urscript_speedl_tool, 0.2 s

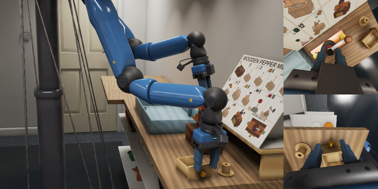R 216 442 901, -3 100 8, -93 0 -38, 49. L 274 279 1205, 24 95 -18, -57 -1 -82, 28. Base. Camera 505, 1 23 97, 100 -2 0

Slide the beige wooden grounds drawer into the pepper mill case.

speedl(in_tool([0.007, 0.003, 0.097, 0.00, 0.00, 0.00]), a=5) # right
rq_move(162) # right
speedl(in_tool([0.000, 0.000, 0.000, 0.00, 0.00, 0.00]), a=5) # left
rq_move(180) # left
set_base([0.000, 0.000, 0.00])
